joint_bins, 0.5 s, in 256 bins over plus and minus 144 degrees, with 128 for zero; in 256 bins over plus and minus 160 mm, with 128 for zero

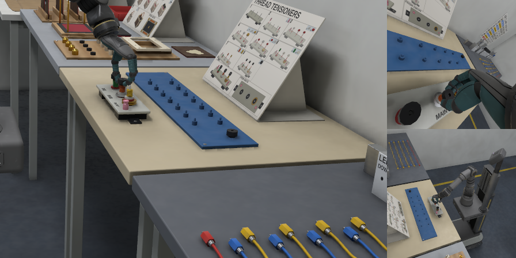R joints 126 4 143 121 -45 59 95, 427 2 69, -1 1 -100, 55 -83 -1, 18, tips 13 23 104, 20 53 105, 6 54 105. Torso joints 439. Base. Camera 35 -1536 470, 34 89 -31, 94 -33 8

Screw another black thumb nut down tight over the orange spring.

125 99 109 104 162 153 146 10 128 128 128 128 128 128 128 128 128 128 128 128 128
